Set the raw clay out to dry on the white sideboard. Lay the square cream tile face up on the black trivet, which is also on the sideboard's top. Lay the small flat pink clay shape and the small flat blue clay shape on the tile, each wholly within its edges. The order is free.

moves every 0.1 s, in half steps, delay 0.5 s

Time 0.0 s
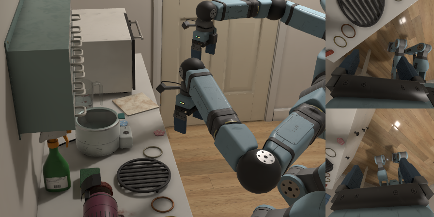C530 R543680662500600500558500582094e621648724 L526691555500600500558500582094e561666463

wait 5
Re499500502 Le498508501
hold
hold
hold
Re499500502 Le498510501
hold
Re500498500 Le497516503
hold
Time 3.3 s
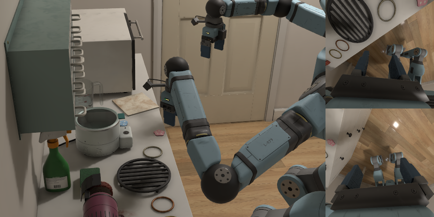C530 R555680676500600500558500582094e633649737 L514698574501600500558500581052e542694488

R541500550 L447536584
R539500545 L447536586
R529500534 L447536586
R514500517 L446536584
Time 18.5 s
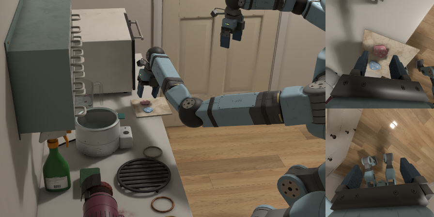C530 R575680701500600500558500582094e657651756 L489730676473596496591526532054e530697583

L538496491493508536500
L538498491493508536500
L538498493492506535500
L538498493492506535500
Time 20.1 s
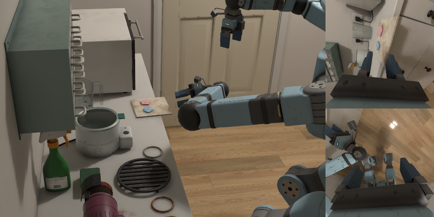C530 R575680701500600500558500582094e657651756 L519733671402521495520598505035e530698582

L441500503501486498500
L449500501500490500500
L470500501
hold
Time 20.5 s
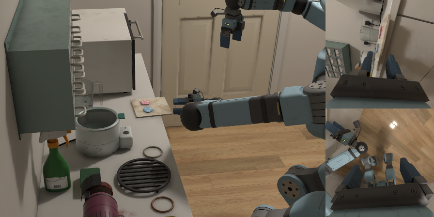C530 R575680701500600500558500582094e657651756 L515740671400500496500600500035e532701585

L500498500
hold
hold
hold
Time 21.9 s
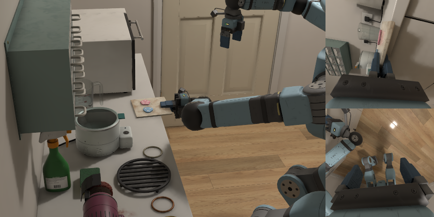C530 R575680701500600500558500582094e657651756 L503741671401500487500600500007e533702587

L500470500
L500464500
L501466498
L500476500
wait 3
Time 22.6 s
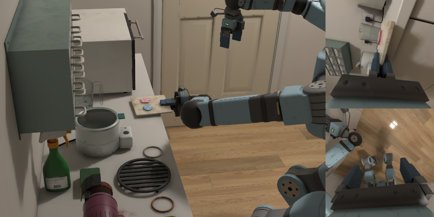C530 R575680701500600500558500582094e657651756 L503738671401500487500600500007e532699586

L505498476499504502500
L511498451499508502500
L512496424499510502500e471484424
L516496407499512502500e468478407
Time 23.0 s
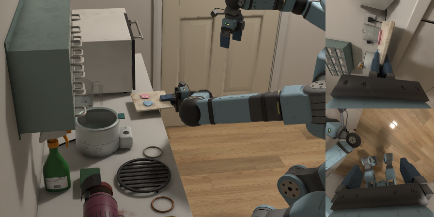C530 R575680701500600500558500582094e657651756 L503733671401500487500600500007e531697586

L518494399500514500500e472480400
L518494399502514501500e477480395
L516494398501512502500e484480399
L519498397499510502500e490480401
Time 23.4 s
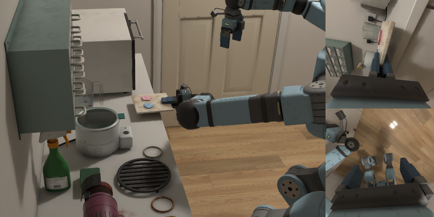C530 R575680701500600500558500582094e657651756 L504733664400500491500600500007e529696580

L519498397499508502500e496480403
L517496396499506502500e502480404
L517496396499504502500e506480404
L519498397e512484405
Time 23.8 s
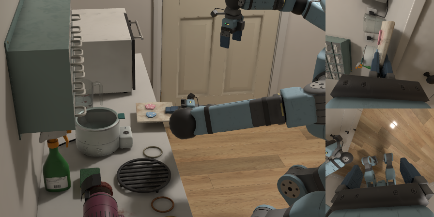C530 R575680701500600500558500582094e657651756 L508732642400500502500600500007e523692559

L519498397e522496398
L517498396e533504391
L513500393502496501500e536496394
L511500395e542490394
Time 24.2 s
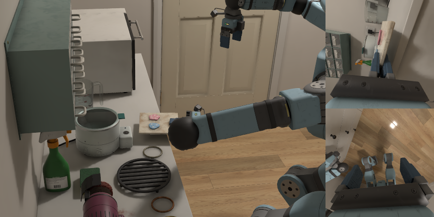C530 R575680701500600500558500582094e657651756 L512732620400500508500600500007e522687537

L506498395499496502500e551488392
L503498394499496502500
L496498394499496502500
L491498397499494502500
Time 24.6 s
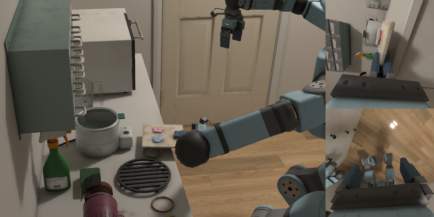C530 R575680701500600500558500582094e657651756 L516732597400500509500600500007e526686514

L490502401
L490508409499496502500
L493518439
L496526472500498500500
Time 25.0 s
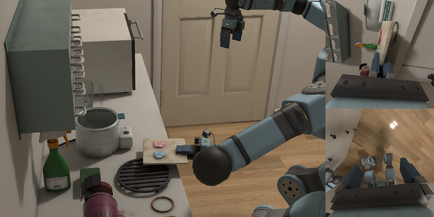C530 R575680701500600500558500582094e657652756 L517732573400500506500600500007e537682490

L498518493
L500506500
hold
L500500500
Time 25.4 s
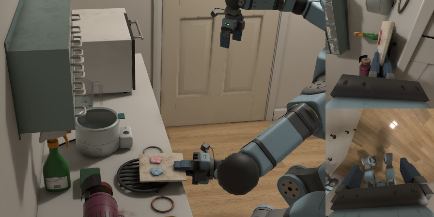C530 R575680701500600500558500582094e657652756 L515733553400500503500600499007e551675472

L500500500500500500510
L500500500500500500507
hold
hold
hold
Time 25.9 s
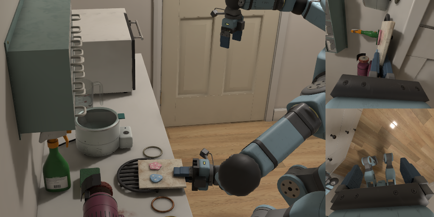C530 R575680701500600500558500582094e657651756 L515736551400500502500600500007e552675471

hold
hold
hold
hold
L523500499
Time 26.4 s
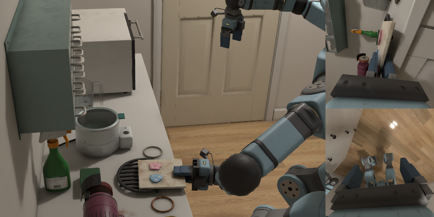C530 R575680701500600500558500582094e657651756 L515736551400500502500600500014e552675471

L546502499
L552502499
L548500500
L530500499
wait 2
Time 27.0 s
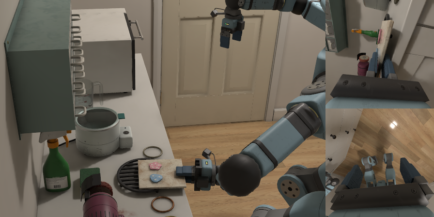C530 R575680701500600500558500582094e657652756 L520737551400500502500600500014e552675472

hold
L498484501
L494470500
L479478500
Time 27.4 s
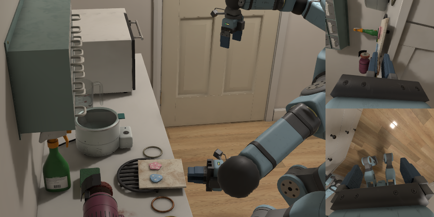C530 R575680701500600500558500582094e657651756 L526736550400500502500600500014e551677472

L462492501
L449500501
L448500501
L452500500
L458500502
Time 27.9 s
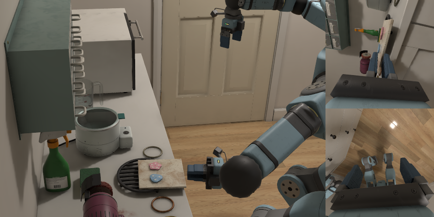C530 R575680701500600500558500582094e657651756 L526733550400500502500600500014e553675470

L473500500
hold
hold
hold
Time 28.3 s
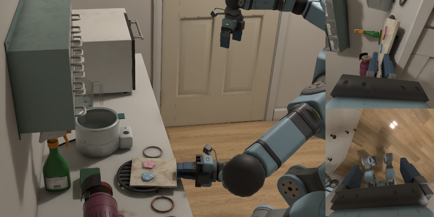C530 R575680701500600500558500582094e657651756 L516732551400500502500600500014e554673469

L525500501
L552498501
L575492508
L585484517500500500540
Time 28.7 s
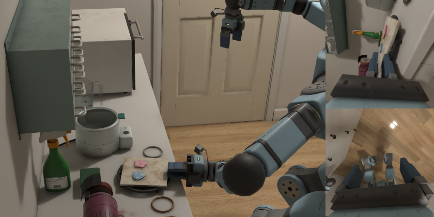C530 R575680701500600500558500582094e657651756 L510732551400500502500600500014e554673469

L570480525500500500540
L548478529500500500535
L523484520
hold
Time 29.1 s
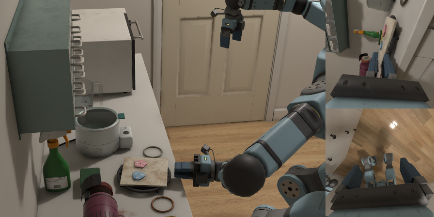C530 R575680701500600500558500582094e657651756 L520732552400500502500600500014e554674470

L500500500
hold
hold
hold
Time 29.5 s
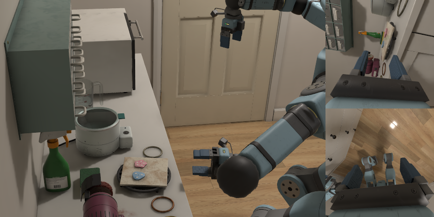C530 R575680701500600500558500582094e657651756 L531727557400500502500600500054e551677473

hold
hold
hold
hold
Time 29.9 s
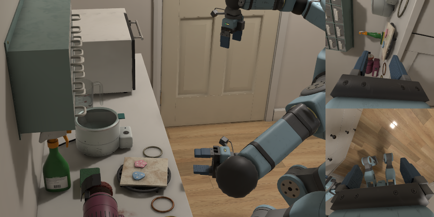C530 R575680701500600500558500582094e657651756 L531727557400500502500600500054e551677473

hold
hold
hold
hold
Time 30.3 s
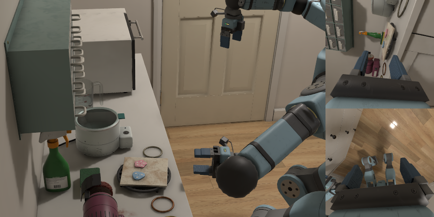C530 R575680701500600500558500582094e657651756 L531727557400500502500600500054e551677473

done
